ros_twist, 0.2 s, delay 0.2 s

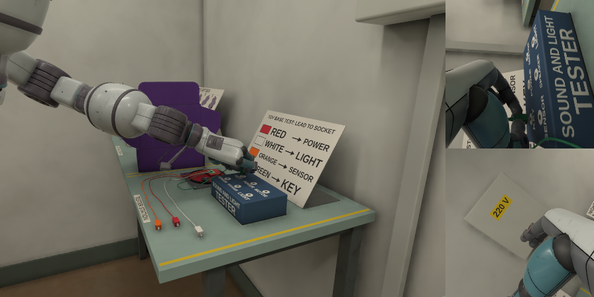R 690 -4 614, 68 72 -9, 73 -69 0, 119, tips 21 -13 152, 30 130 154, 6 130 155. L 851 192 75, 69 40 -61, -60 78 -16, 1, tips 23 -40 134, 27 -68 137, 9 -56 78. Camera 569 -519 335, 28 93 -25, 96 -29 1

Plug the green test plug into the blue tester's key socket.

right_twist: {linear: {x: 0.000, y: 0.000, z: 0.000}, angular: {x: 0.00, y: 0.00, z: 0.00}}
right_gripper: {position: 0.119}
right_thumb: {thumb_x: 0.000, thumb_y: 0.000, thumb_z: 0.000}
right_index: {index_x: 0.000, index_y: 0.000, index_z: 0.000}
right_middle: {middle_x: 0.000, middle_y: 0.000, middle_z: 0.000}
left_twist: {linear: {x: 0.000, y: 0.001, z: -0.015}, angular: {x: 0.00, y: 0.00, z: 0.00}}
left_gripper: {position: 0.000}
left_thumb: {thumb_x: 0.000, thumb_y: -0.018, thumb_z: -0.010}
left_index: {index_x: 0.006, index_y: 0.015, index_z: -0.012}
left_middle: {middle_x: 0.000, middle_y: 0.000, middle_z: 0.000}
